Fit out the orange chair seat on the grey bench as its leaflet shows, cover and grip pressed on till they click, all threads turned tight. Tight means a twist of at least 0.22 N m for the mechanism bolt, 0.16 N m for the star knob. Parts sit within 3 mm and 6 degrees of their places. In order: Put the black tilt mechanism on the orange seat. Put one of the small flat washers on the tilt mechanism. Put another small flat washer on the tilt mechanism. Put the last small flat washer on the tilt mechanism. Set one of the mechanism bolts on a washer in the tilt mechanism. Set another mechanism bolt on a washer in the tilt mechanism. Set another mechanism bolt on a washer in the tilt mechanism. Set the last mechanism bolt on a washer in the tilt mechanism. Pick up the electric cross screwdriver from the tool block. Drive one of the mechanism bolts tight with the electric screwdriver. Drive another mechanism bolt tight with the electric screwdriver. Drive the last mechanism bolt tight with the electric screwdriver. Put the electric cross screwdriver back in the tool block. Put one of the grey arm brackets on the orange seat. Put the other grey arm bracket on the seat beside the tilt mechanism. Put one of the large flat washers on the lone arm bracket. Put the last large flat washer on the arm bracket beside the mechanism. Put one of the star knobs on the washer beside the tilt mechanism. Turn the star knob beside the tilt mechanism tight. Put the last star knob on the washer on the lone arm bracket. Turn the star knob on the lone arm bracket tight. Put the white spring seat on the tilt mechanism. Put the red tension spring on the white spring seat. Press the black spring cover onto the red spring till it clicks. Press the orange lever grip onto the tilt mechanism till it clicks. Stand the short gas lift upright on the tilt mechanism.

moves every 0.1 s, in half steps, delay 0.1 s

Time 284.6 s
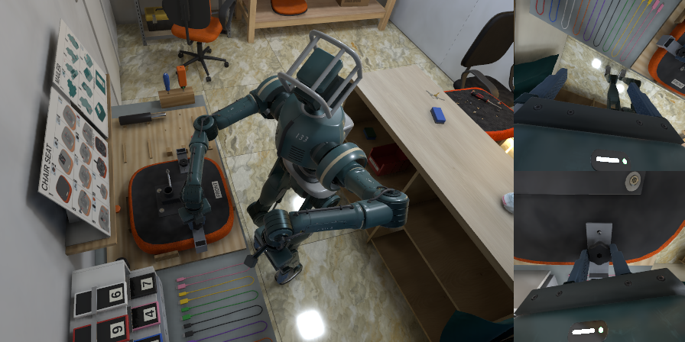C552 R462795411500600501587499549037e467733484 L525727345499600500448500585110e599676362

hold
hold
R500500500
R500498500500492500500
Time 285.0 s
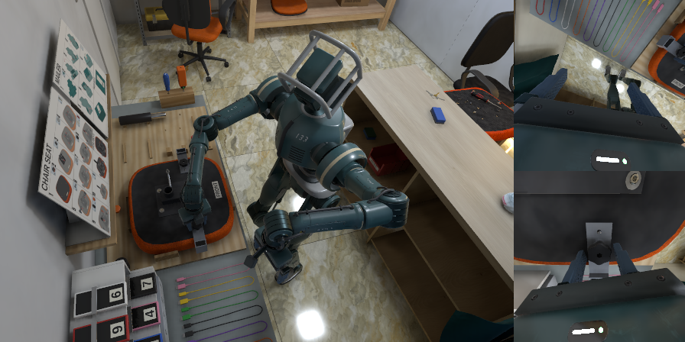C552 R462796410500600501587499549050e468733484 L525727345499600500448500585110e599676362

R500498502498454500500
R500498500498414500500e497494505
R500500500500396500500
R500500500500392500500
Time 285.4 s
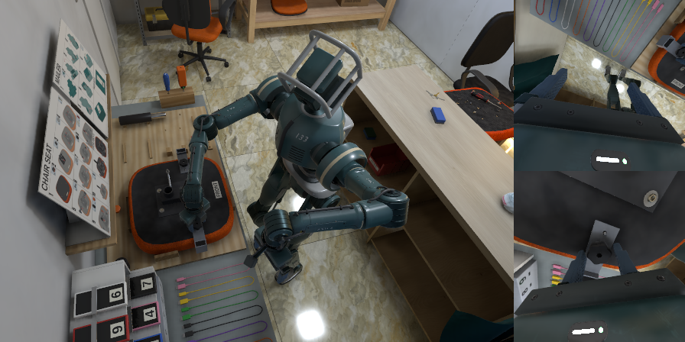C552 R462795410500600500558500581050e467733484 L525726345499600500448500585110e599676362

R500502500500394500500e498492500
R500502502500394500500
R500500500500394500500
R500500500500392500500
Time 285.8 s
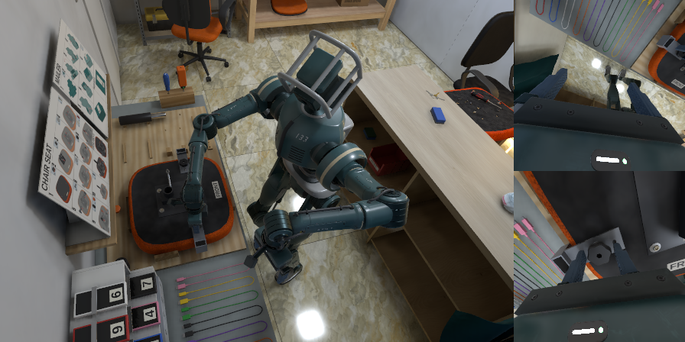C552 R462795410500600500482500598050e467731484 L525727345499600500448500585110e599676362

R500502500500392500500e499492496
R500502500500394500500
R500500500500392500500
R500500500500392500500
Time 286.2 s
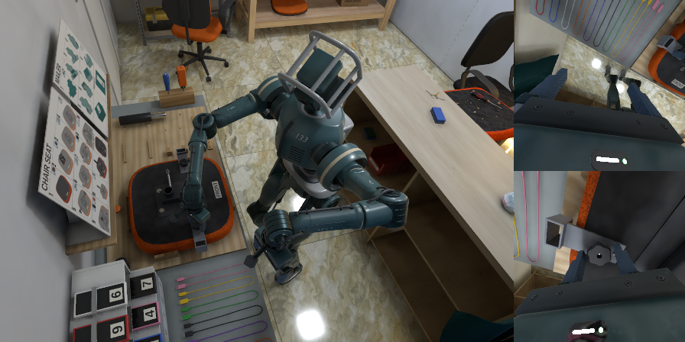C552 R462796410500600500416500554050e467731484 L525727345499600500448500585110e599676362

R500500500502392500500e502494500
R500502500502392500500
R500502500500394500500
R500502500500392500500e499496504
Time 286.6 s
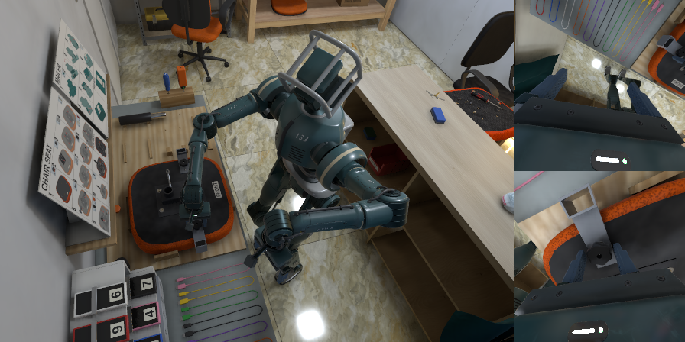C552 R462796410500600501403500477050e467730484 L525727345499600500448500585110e599676362

R498500500500392500500
R500500500500392500500
R500502500500392500500e500498502
R500500500500392500500
